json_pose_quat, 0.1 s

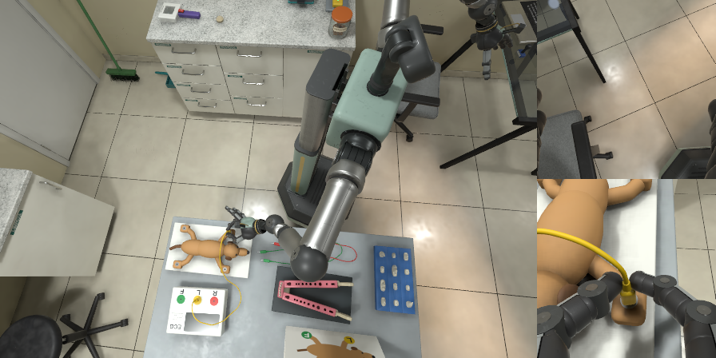R -269 -574 78, -75 -39 -53, -47 88 1, 4, tips 0 -12 144, 23 99 133, 0 10 146, -23 99 132. L 419 406 391, 68 0 -73, -12 -99 -11, 126, tips 0 76 145, 23 -74 147, 0 -74 147, -23 -74 147. Base. Camera 8 -641 1263, -18 28 -94, 90 43 -4
{"right": {"position": [-0.269, -0.574, 0.078], "rotation": [0.474, 0.213, -0.847, 0.112], "gripper": 0.004, "thumb": [0.000, -0.012, 0.144], "index": [0.023, 0.099, 0.133], "middle": [0.000, 0.010, 0.146], "ring": [-0.023, 0.099, 0.132]}, "left": {"position": [0.419, 0.406, 0.391], "rotation": [0.029, -0.928, 0.075, -0.365], "gripper": 0.126, "thumb": [0.000, 0.076, 0.145], "index": [0.023, -0.074, 0.147], "middle": [0.000, -0.074, 0.147], "ring": [-0.023, -0.074, 0.147]}, "base": [0.000, 0.000, 0.000]}

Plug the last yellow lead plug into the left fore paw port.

{"right": {"position": [-0.269, -0.574, 0.074], "rotation": [0.473, 0.213, -0.848, 0.113], "gripper": 0.000, "thumb": [0.000, 0.008, 0.133], "index": [0.023, 0.093, 0.138], "middle": [0.000, -0.022, 0.127], "ring": [-0.023, 0.093, 0.137]}}
